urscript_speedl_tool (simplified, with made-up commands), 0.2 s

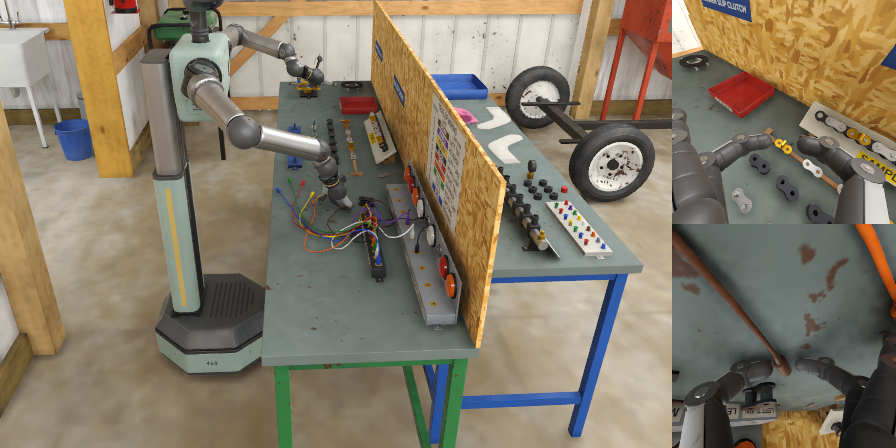R 28 1053 1985, 26 89 38, -72 -9 69, 22, tips 0 -21 128, 23 103 129, 0 19 131, -23 102 129. L -16 830 2803, 70 47 54, 61 -1 -79, 25, tips 0 23 129, 23 -102 129, 0 -20 131, -23 -103 129. Base. Camera 1057, 0 49 87, 100 0 0

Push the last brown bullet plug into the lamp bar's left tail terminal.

right: speedl(in_tool([-0.008, 0.000, 0.005, 0.00, 0.00, 0.00]), a=5)
right: rq_move(225)
right: set_thumb([0.000, 0.000, 0.000])
right: set_index([0.000, 0.000, 0.000])
right: set_middle([0.000, -0.008, 0.000])
right: set_ring([0.000, 0.000, 0.000])
left: speedl(in_tool([0.000, 0.000, 0.000, 0.00, 0.00, 0.00]), a=5)
left: rq_move(204)
left: set_thumb([0.000, 0.000, 0.000])
left: set_index([0.000, 0.000, 0.000])
left: set_middle([0.000, 0.000, 0.000])
left: set_ring([0.000, 0.000, 0.000])
set_base([0.000, 0.000, 0.00])
